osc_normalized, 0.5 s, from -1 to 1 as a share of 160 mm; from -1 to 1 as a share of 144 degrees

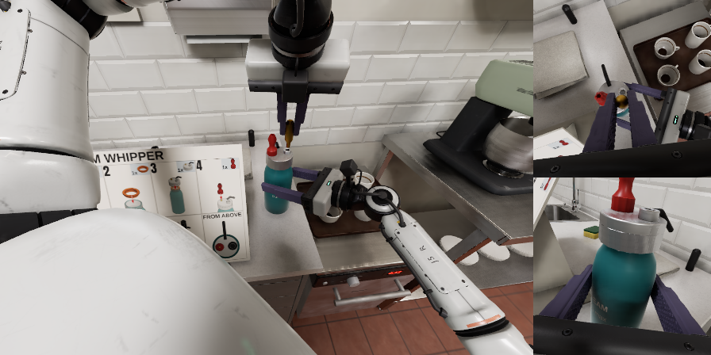R 433 303 1020, -15 97 -21, 99 16 0, 78. L 428 265 1189, 40 28 -87, 59 -81 1, 17. Base. Head 43 41. Camera 131 57 1366, 55 51 -66, 68 -73 0

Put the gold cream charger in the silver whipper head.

[0.000, 0.000, 0.000, 0.000, 0.000, 0.000, -0.04, 0.120, 0.089, -0.116, 0.000, 0.000, 0.000, 0.82, 0.000, 0.000, 0.000, 0.000, 0.000]
